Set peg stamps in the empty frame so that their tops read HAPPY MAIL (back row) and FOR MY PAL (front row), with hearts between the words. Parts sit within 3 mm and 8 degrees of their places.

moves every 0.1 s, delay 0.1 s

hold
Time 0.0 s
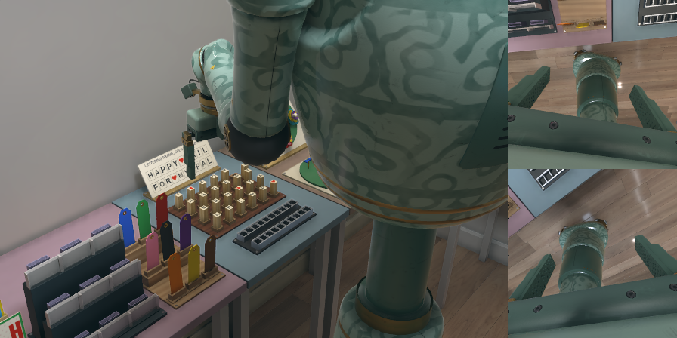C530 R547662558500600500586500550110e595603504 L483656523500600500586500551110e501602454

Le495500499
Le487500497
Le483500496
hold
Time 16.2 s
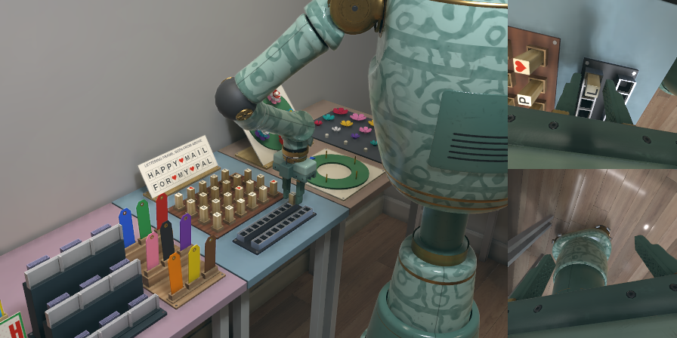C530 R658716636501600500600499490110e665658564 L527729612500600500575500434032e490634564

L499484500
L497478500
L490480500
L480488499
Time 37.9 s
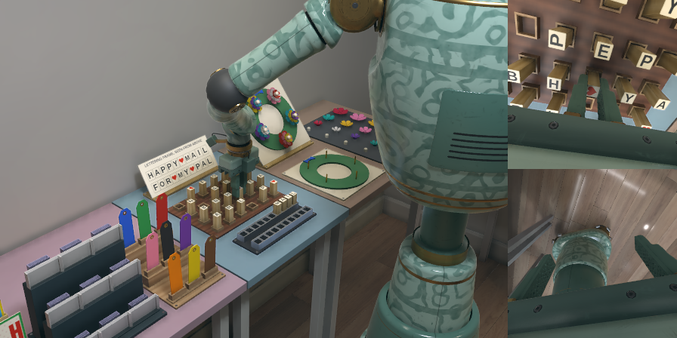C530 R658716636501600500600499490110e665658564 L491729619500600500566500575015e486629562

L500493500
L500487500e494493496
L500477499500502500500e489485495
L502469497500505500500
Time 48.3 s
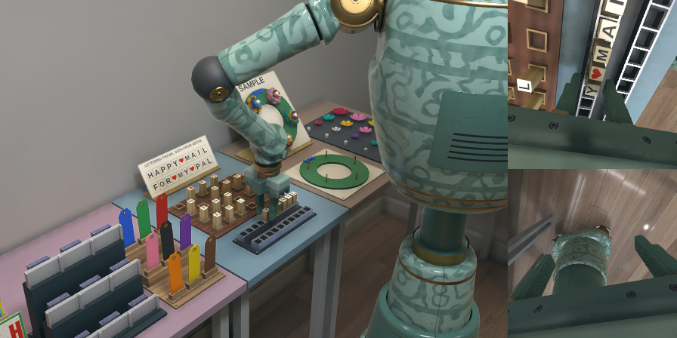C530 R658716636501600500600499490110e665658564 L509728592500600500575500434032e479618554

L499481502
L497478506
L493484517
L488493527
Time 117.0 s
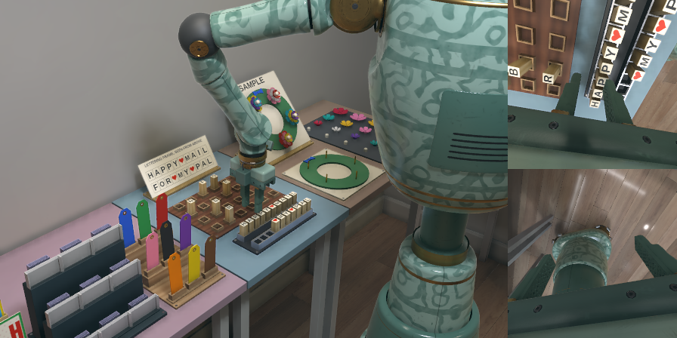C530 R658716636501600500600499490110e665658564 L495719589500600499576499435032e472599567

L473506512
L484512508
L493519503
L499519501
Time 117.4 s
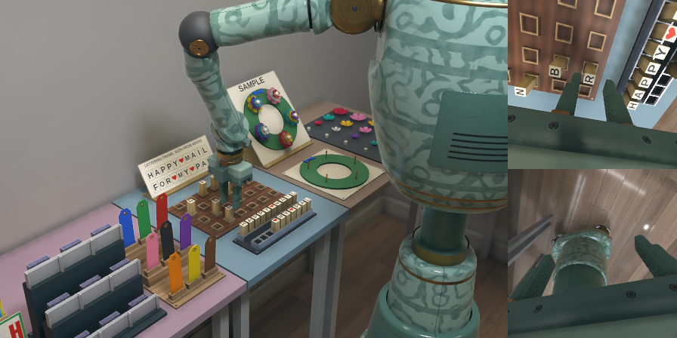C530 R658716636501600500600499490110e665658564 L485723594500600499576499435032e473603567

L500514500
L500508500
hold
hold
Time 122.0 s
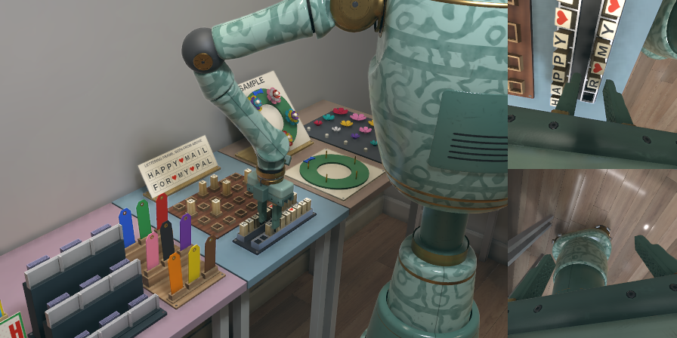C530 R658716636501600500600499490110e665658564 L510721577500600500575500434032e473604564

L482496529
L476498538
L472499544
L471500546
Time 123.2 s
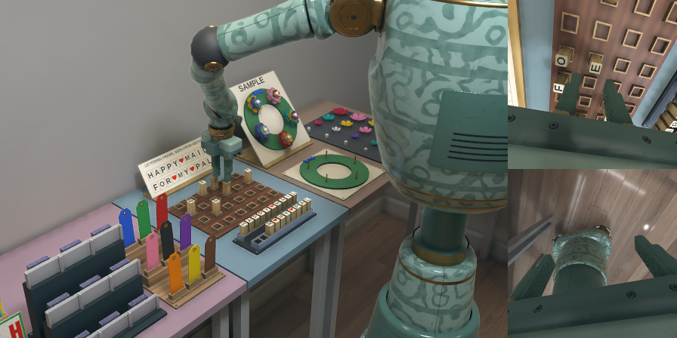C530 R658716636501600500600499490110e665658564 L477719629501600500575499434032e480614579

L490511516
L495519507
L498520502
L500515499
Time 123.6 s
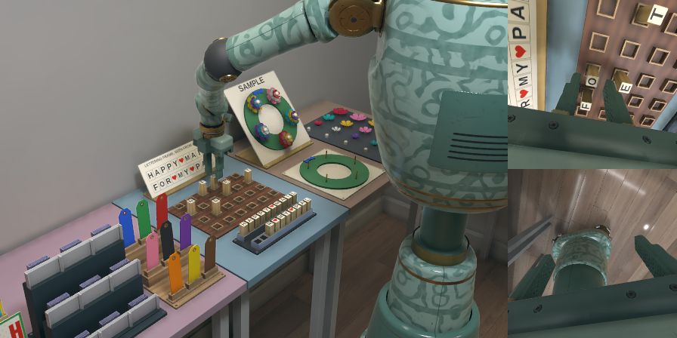C530 R658716636501600500600499490110e665658564 L473725635501600500575499434032e486622584

L501509499
hold
hold
hold
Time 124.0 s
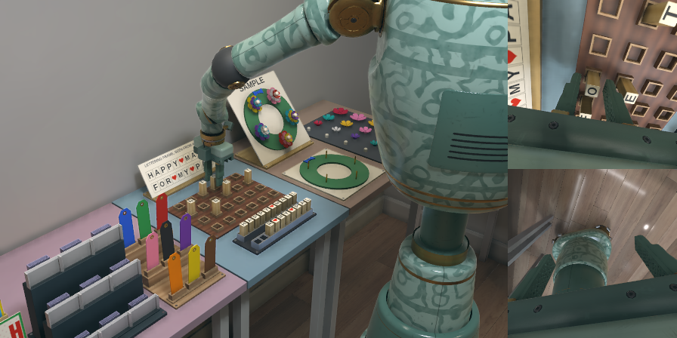C530 R658716636501600500600499490110e665658564 L473729635500600500575500434032e488624584

L500500500500500500468
hold
hold
hold
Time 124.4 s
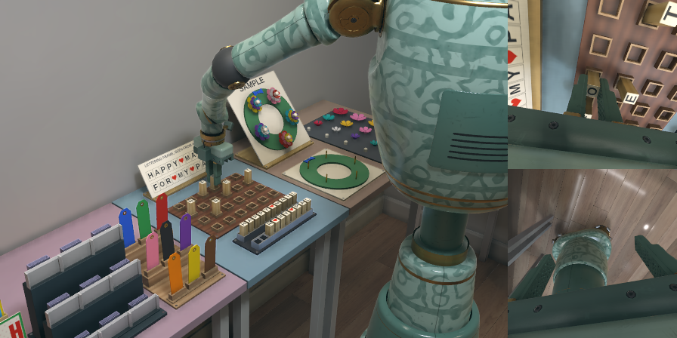C530 R658716636501600500600499490110e665658564 L473729635500600500575500434015e488624584

L500496499
L500491500
L500482499
L500472497
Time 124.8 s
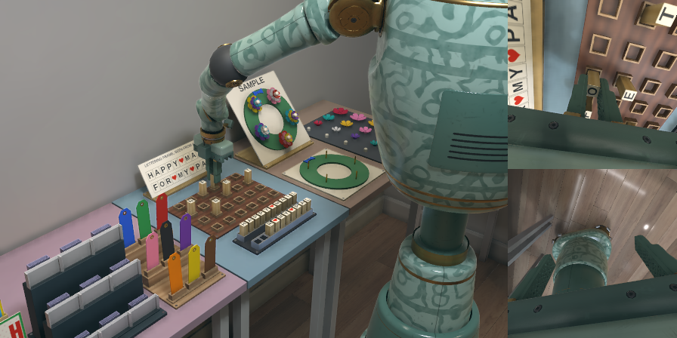C530 R658716636501600500600499490110e665658564 L473725635500600500575500434015e485621583

L503469492
L509473484
L514481474
L519490464
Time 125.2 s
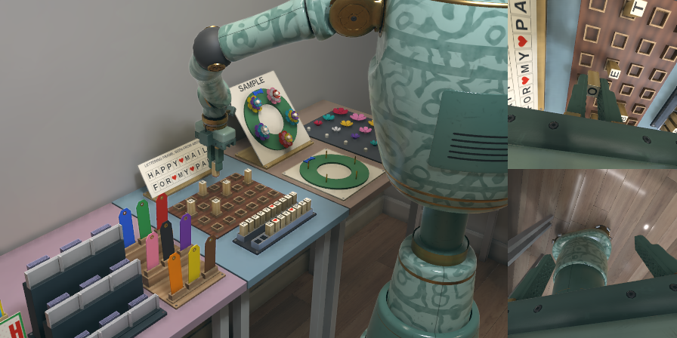C530 R658716636500600500600499490110e665658564 L476714629500600501575501434015e477608576

L523497458
L525500455
L525501453
L525500453
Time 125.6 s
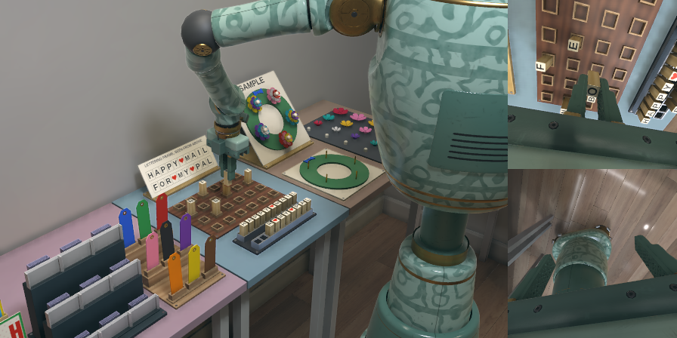C530 R658716636501600500600499490110e665658564 L486713610500600500575500434015e473599571

L526500454
L526500454
L525500454
L525500454
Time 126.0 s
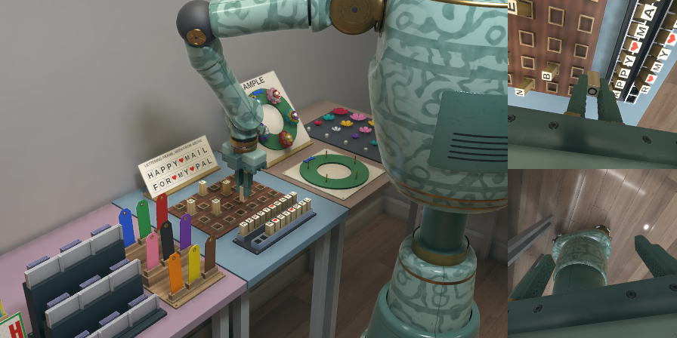C530 R658716636501600500600499490110e665658564 L497713590500600500575500434015e471594568

L523500457
L520501463
L516504472
L510506481
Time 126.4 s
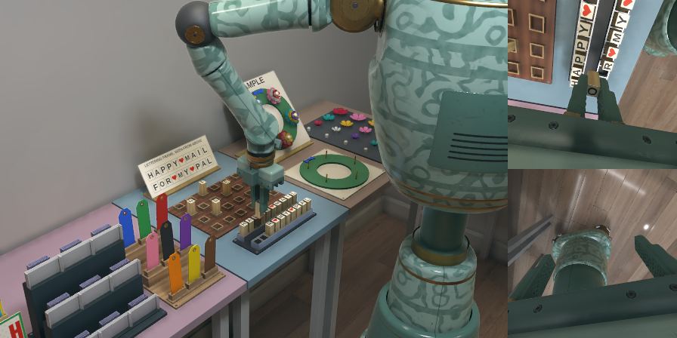C530 R658716636500600500600500490110e665658564 L506714574500600500575500434015e471596566

L505506489
hold
hold
hold
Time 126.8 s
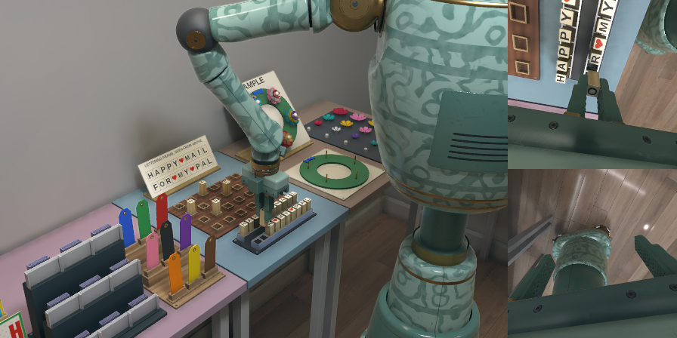C530 R658716636501600500600499490110e665658564 L507715571500600500575500434015e472598565

hold
L500505500500499500500
L500512500
L501518500
L500521500
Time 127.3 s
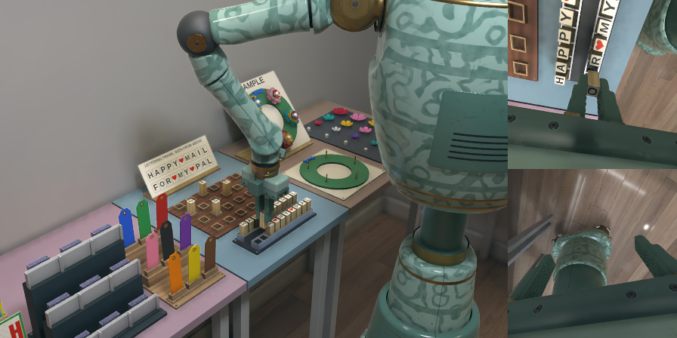C530 R658716636500600500600499490110e665658564 L507719572500600500576500435015e473602564

L500521500e505518500
L500517500
L500512500
L500507500
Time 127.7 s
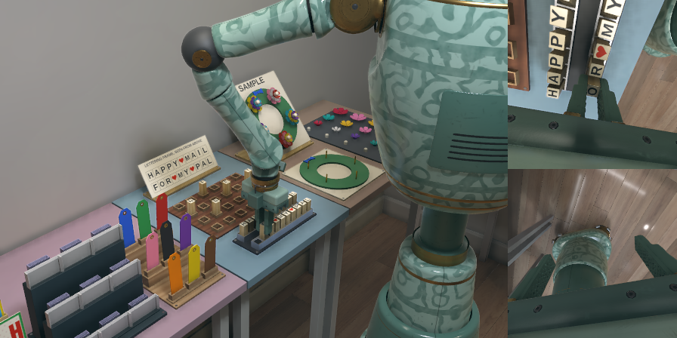C530 R658716636500600500600500490110e665658564 L507727572500600500576500435015e475608563

L500503500
hold
hold
L500500500500500500517
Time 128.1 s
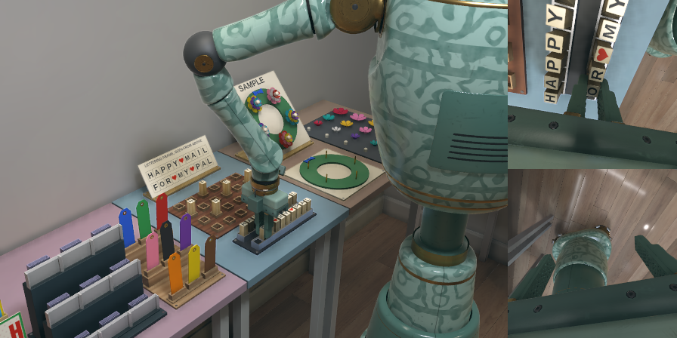C530 R658716636500600500600500490110e665658564 L507728572500600500576500435015e475609563

hold
hold
hold
L501499499
L501494499
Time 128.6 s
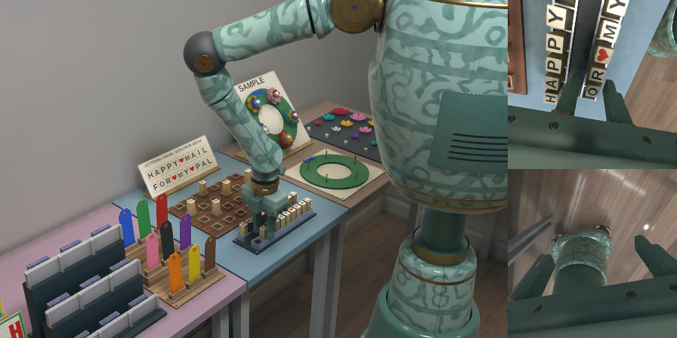C530 R658716636501600500600499490110e665658564 L507728572500600500576500435032e475609563

L500487500
L498481503
L496478506
L490484514
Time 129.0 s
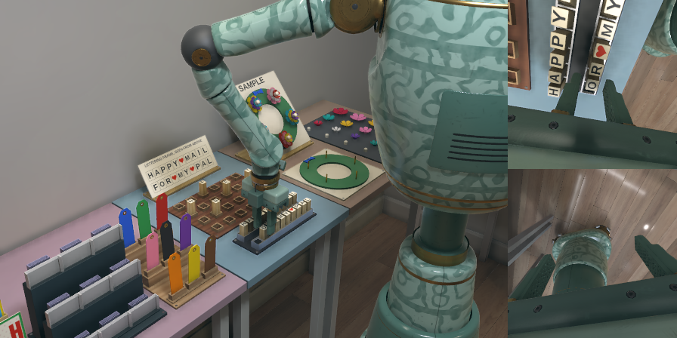C530 R658716636501600500600499490110e665658564 L507722572500600500576500435032e473603565

L483492522
L475498531
L471499538
L468499542
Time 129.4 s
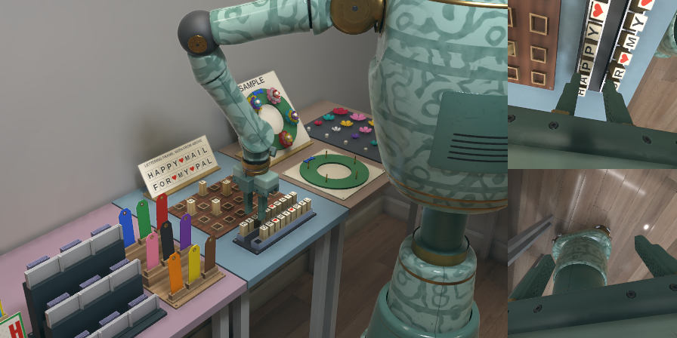C530 R658716636501600500600499490110e665658564 L498719583500600500576500435032e472599568

L468499543
L468500542
L468500542
L468499542
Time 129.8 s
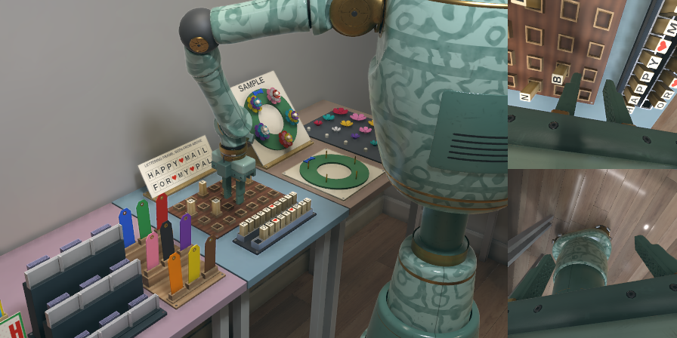C530 R658716636501600500600499490110e665658564 L484719601500600500576500435032e473601571

L469499542
L470499540
L472500537
L478504529
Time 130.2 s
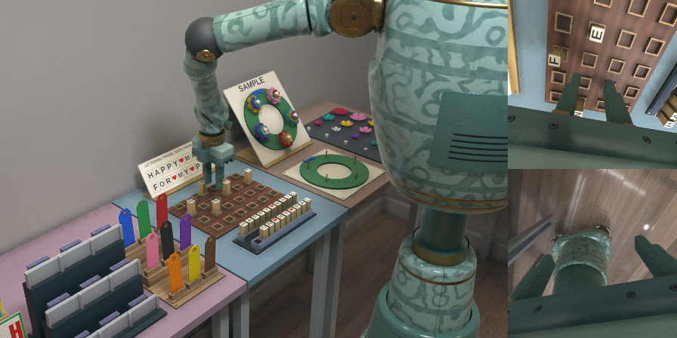C530 R658716636501600500600499490110e665658564 L471719619501600500576499435032e477608576

L485509520
L493515510
L498520503
L500518500
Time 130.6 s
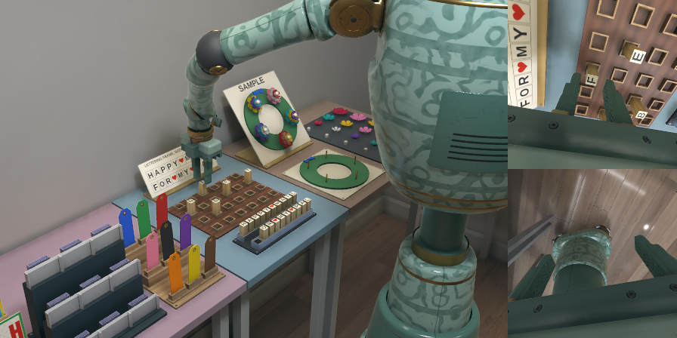C530 R658716636501600500600499490110e665658564 L465724626501600500576499435032e482617580

L500512499
L499505499
hold
L500500500
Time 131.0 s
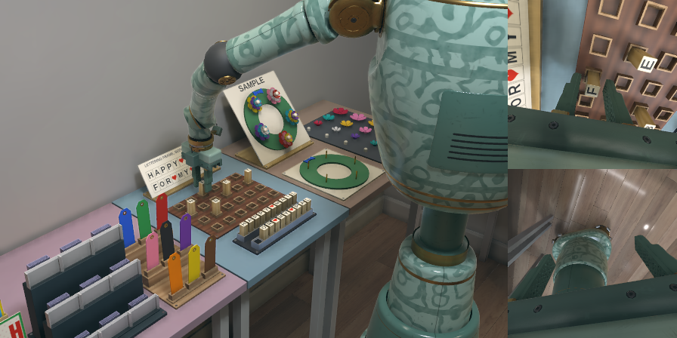C530 R658716636501600500600499490110e665658564 L465729626501600500576500435032e484620581

hold
L500500500500500500468
hold
hold
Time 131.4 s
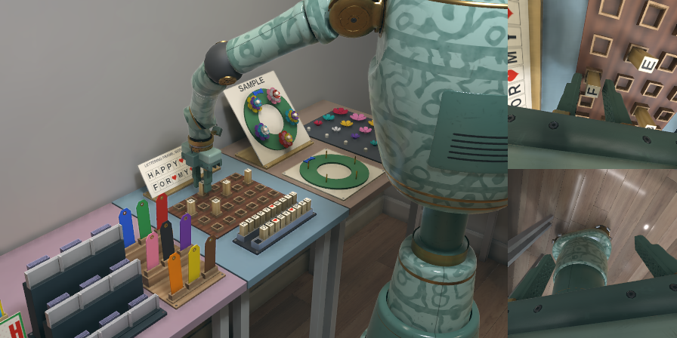C530 R658716636501600500600499490110e665658564 L465729627500600500576500435015e484621581

hold
L500498499
L500494500
L500488500
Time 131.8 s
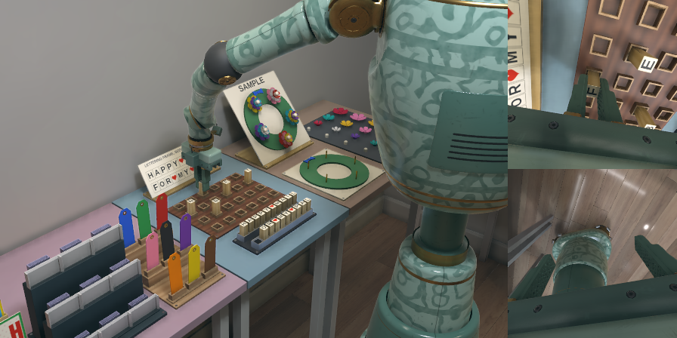C530 R658716636501600500600499490110e665658564 L465728626500600500576500435015e483620581

L501478499
L502469496
L507469489
L512476480
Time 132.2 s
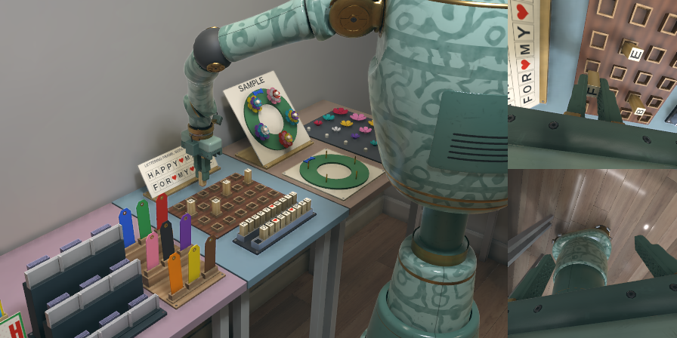C530 R658716636501600500600499490110e665658564 L466717625500600500576500435015e477608577

L518486471
L523495464
L527499459
L528500457
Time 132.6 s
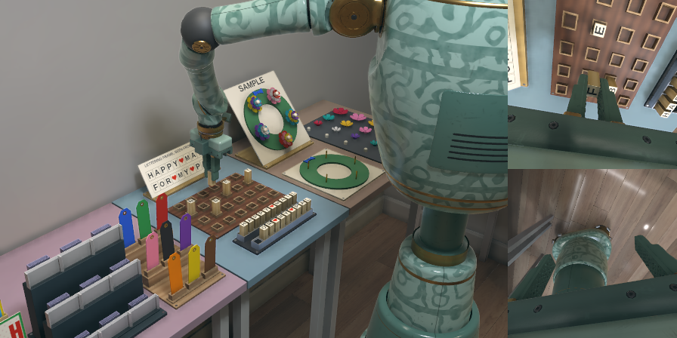C530 R658716636501600500600499490110e665658564 L476713610500600500576500435015e472597571

L528499456
L528499456
L528500456
L528500457
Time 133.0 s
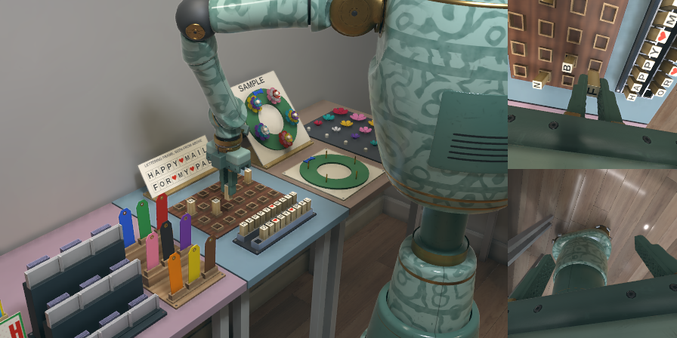C530 R658716636501600500600499490110e665658564 L488713592500600500576500435015e471591569

L528500457
L528500458
L525501463
L520503469
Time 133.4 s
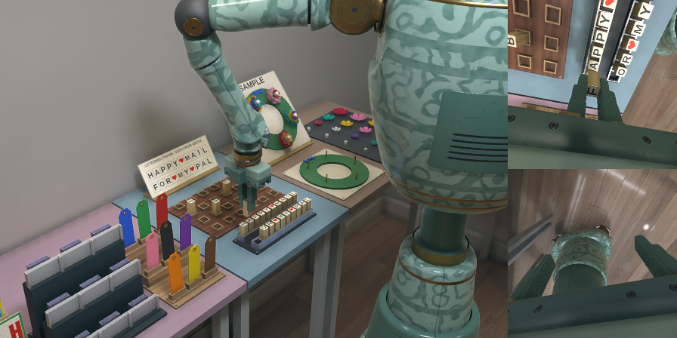C530 R658716636500600500600499490110e665658564 L499713574500600500576500435015e471592567

L514505478
L508506487
L504504494
hold
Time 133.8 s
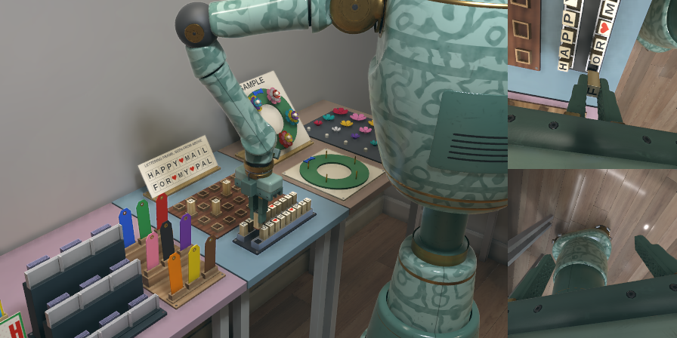C530 R658716636501600500600499490110e665658564 L504715567500600500576499435015e471595566

hold
hold
L500506500
L500512500
L500518500
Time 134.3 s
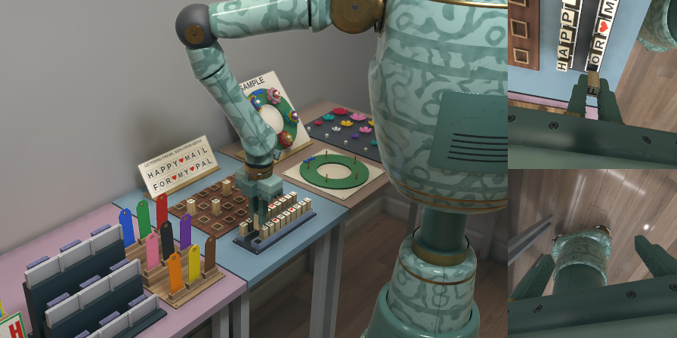C530 R658716636500600500600500490110e665658564 L504717567500600500576499435015e472598565

L500521500
L500521500
L500517500
L500512500
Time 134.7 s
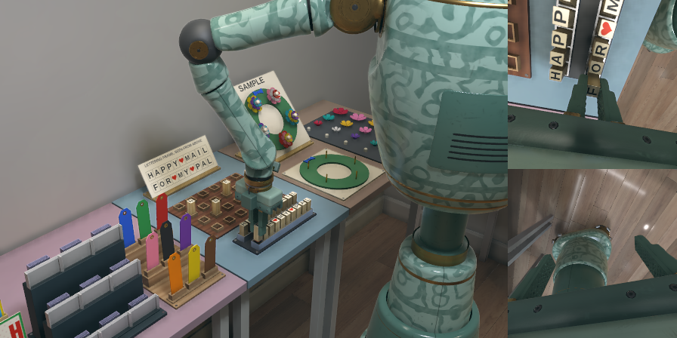C530 R658716636501600500600499490110e665658564 L504726567501600500576499435015e474606564

L500507500
L500503500
hold
hold
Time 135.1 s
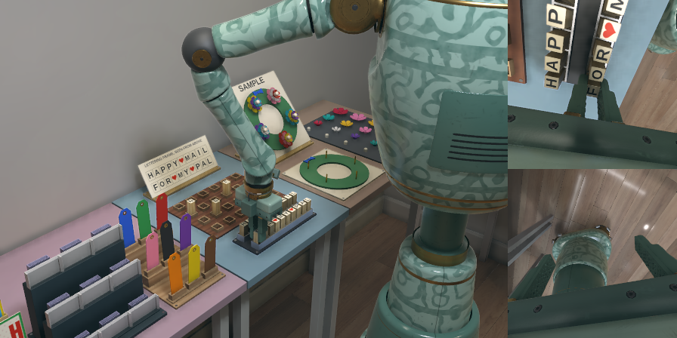C530 R658716636500600500600499490110e665658564 L504729567500600500576499435015e474607564

L500500500500501500517
hold
L500499500500500500500
hold
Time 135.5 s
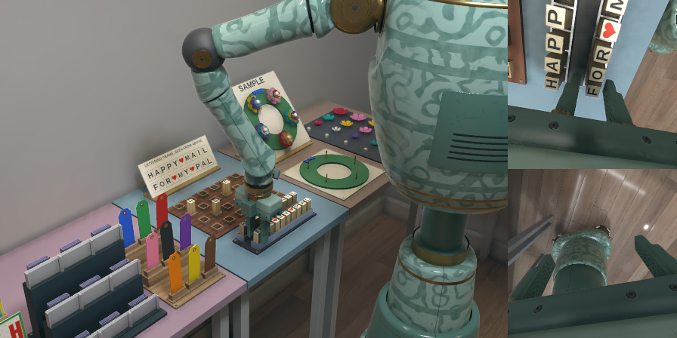C530 R658716636501600500600499490110e665658564 L504729567500600500575499434032e474607564

hold
L500494499
L500485499
L499473500
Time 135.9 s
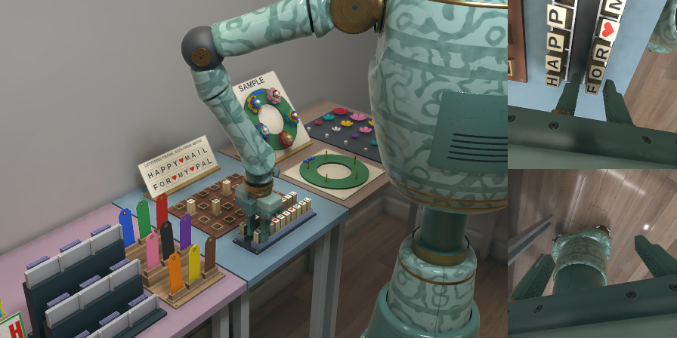C530 R658716636501600500600499490110e665658564 L504725567500600500576499435032e473605564

L496462501
L490456501
L483454501
L478455501
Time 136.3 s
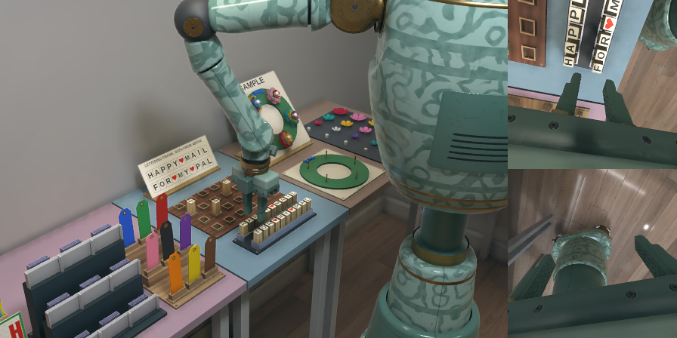C530 R658716636501600500600499490110e665658564 L499708568500600500575500434032e470586567

L477458501e502450505
L482469501
L488481501
L494491500
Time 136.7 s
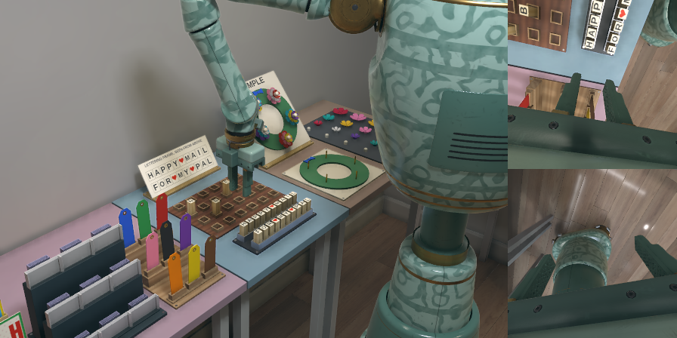C530 R658716636501600500600499490110e665658564 L492694568500600500575499434032e471570569

hold
hold
hold
hold
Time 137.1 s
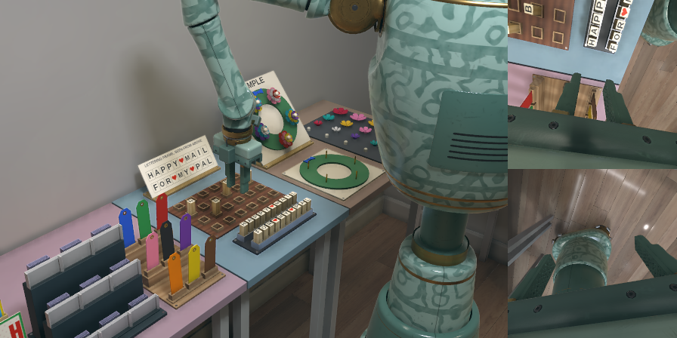C530 R658716636501600500600499490110e665658564 L491694568500600500575499434032e472569569

hold
hold
hold
hold
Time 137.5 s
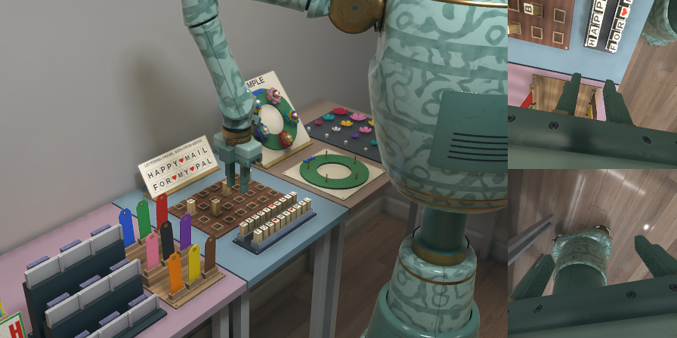C530 R658716636501600500600499490110e665658564 L491694568500600500575499434032e471569569

hold
hold
hold
hold
